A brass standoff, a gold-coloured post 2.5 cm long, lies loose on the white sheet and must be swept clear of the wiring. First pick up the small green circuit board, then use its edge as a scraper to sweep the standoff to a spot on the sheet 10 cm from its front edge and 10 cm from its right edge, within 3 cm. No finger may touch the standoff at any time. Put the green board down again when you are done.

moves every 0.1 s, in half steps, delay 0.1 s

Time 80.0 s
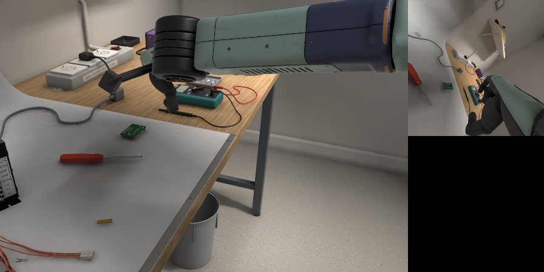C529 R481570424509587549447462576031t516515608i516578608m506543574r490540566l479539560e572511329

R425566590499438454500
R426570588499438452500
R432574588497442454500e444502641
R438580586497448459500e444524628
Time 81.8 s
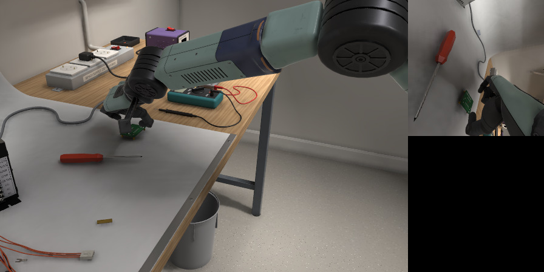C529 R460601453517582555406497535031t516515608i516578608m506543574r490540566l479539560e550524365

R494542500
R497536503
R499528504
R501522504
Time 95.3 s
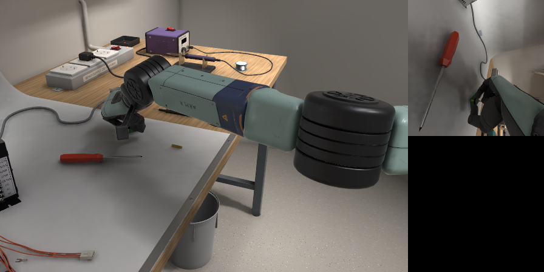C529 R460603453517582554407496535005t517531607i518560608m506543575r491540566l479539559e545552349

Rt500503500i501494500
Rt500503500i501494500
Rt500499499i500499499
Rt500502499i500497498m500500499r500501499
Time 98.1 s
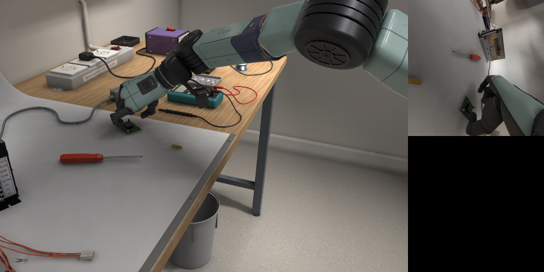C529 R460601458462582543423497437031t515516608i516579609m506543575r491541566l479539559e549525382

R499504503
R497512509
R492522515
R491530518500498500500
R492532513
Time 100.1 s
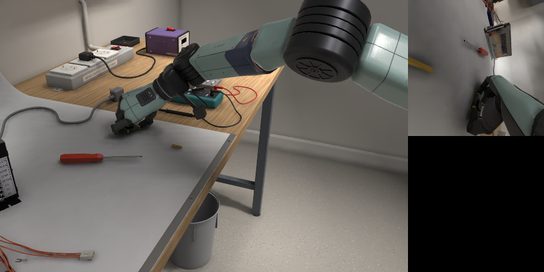C529 R458610461462582543423497436023t515520606i517573608m506543575r491541566l479539559e547532386

Ri501495500
Rt501499500i500498499
Rt501502499i500496498m500500497r499500497l500500498
hold
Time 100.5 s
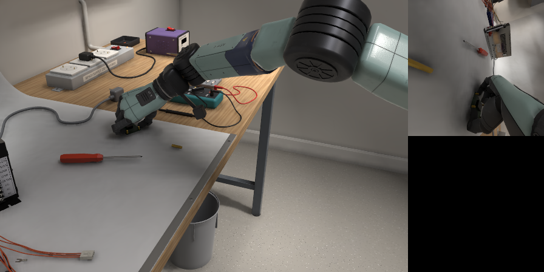C529 R458610461461582542423497436021t515521606i517570608m506543574r491541566l479539559e547532386

Rt502504500i501495499m500500497r500500497l501500497
Rm500500497r500500497
Rm500500497l501501498
Rt501503499m500500497r500500497l500500498
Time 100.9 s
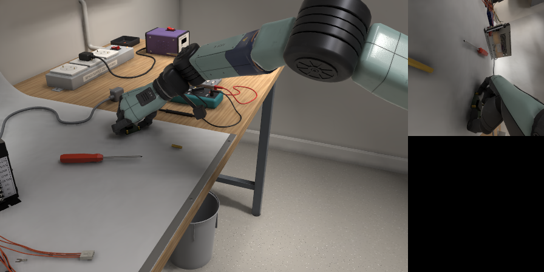C529 R458610461461582543423497436021t515521607i517571608m506543570r490540562l479540556e547531386

hold
Rm500500497r500501497l500500498
hold
R500500500
R499488498m500501498r500501499l500501499e505490503
R499476498495502504500e508482506
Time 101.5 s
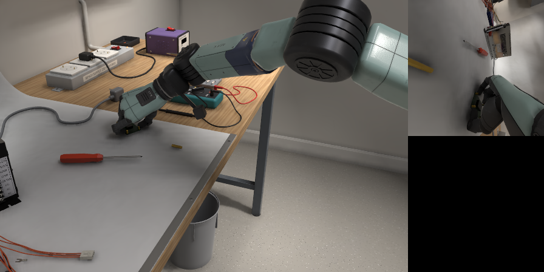C529 R458610461461582542423497436021t515521607i517571608m507543566r490541558l479540553e547531386

R499462498485508511500t501502499e511476507
R500462500472514518500t500501499i500496498m500500501e506486504
R501468502461520523500m500500502r500500501l501500501e505490509
R501476502456524527500m500500503r500500502l501499502e504496511
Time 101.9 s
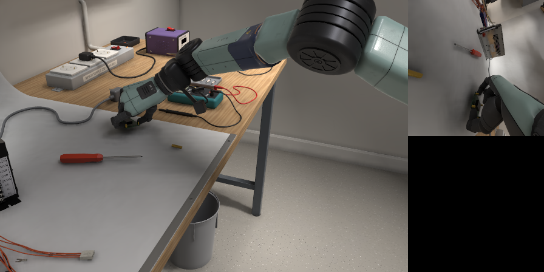C529 R458604461458583536421486441021t516521607i517570608m507544565r490542558l478541552e548528387

R501480502453526528500e501502510
R501482502450526527500e501502510
R501484504449528525500e498508507
R501486502447526524500e497508505
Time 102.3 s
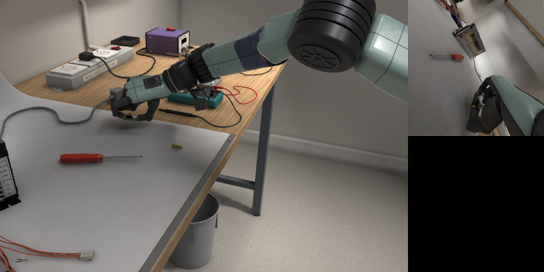C529 R458601461449584520418459461021t516521607i517570608m506544567r490542560l479540554e548529389

R500488500446526522500e499504504
R502488499446526520500e496508501
R502486499445526518500e498504501
R499488498446524516500e497504499
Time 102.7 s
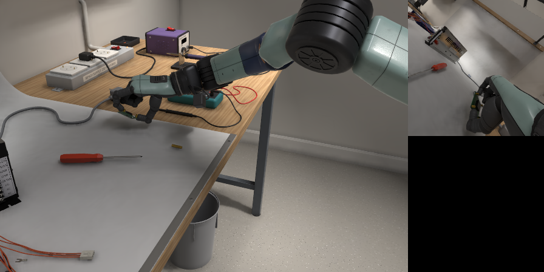C529 R458598460440580503420441490021t516521607i517570608m506544567r490542560l479540554e548530389

R500488500444524515500e496506495
R499488498443522513500e499502498
R499488498442522511500e497504492
R499490498442522509500e497502492
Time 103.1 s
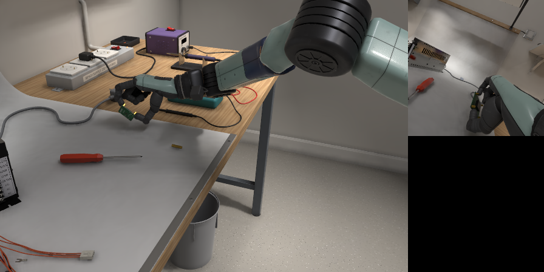C529 R457596459433573486426436521021t516521607i517570608m506544567r490542560l479540554e548530389

R497490497442520509500e500498494
R496492495441520507500e499502490
R498492494441518505500e498500488
R497492492440516503500e494506483
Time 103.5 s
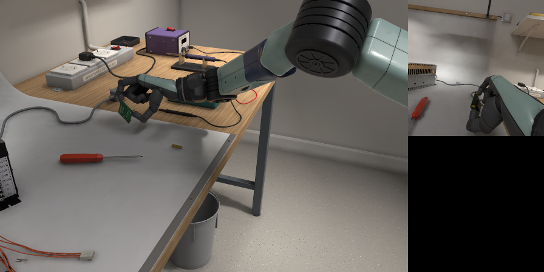C529 R457594458427562471433445550021t516521607i517570608m506544567r490542560l479540554e548530387

R497492492440514503500e499500490
R495494491439514501500e499498492
R495496491439512499500e499500492
R494500489438510497500e501498497
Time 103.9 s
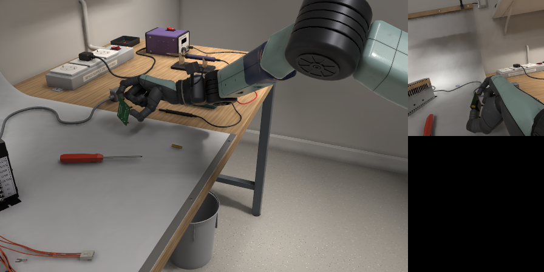C529 R456592456423548458439466572021t516521607i517570608m506544567r490542560l479540554e547530386

R494506487438508497500e499504496
R493514485446506497500e496510495
R493526485461504498500e492518496
R494532487477502499500
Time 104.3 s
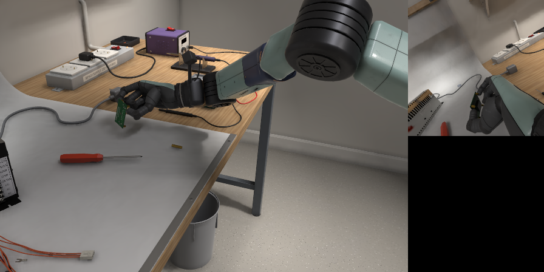C529 R455593454422533447442494582021t516521607i517570608m506544567r490542560l479540554e547532385

R497530491
R499524496496500499500
R499518498
R500514500
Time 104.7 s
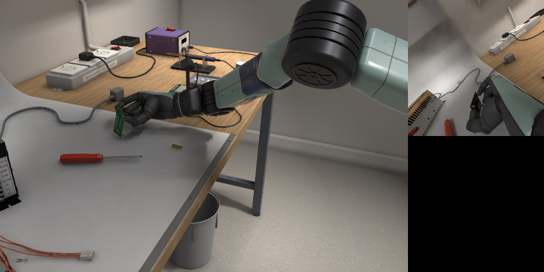C529 R454597452421529445443500582021t516521607i517570608m506544567r490542560l479540554e546534386

hold
hold
hold
Rt499501499i500497499r500500501
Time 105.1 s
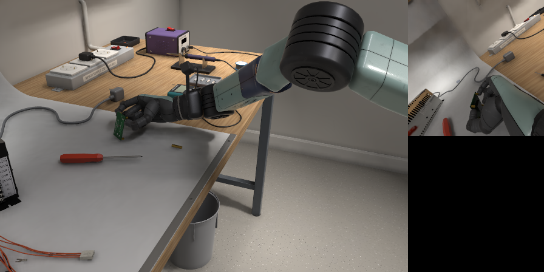C529 R454599452422529445443500582021t516521607i517570608m506544567r490542560l479540554e546535386

Rt500501500i500499500r500500501
Rt500499500i500501500r500500499
Rt500498500i500502500r500500499
Ri500503500
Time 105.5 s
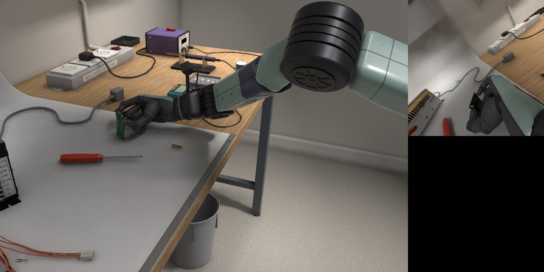C529 R454599452422529445443500582023t516520607i517571608m506544567r490542560l479540554e546535386

Rt501500500m500499503r500500502l500500502
Rm500499505r500498503
Rt500501500m500500505r500498503
Rr500499503l500500502
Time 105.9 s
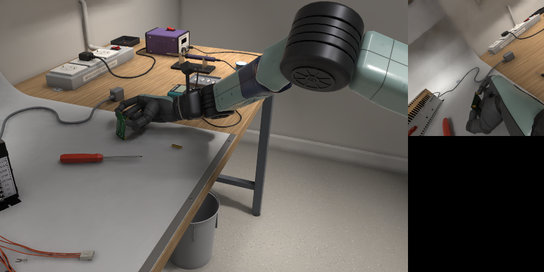C529 R454599452422529445443500582024t517520607i517573608m506543572r491540562l479540556e546535386

Rm500500502
Rr500500502l500500502
Rr499500502
hold
Rl500499501
hold
R503500501
R506500504
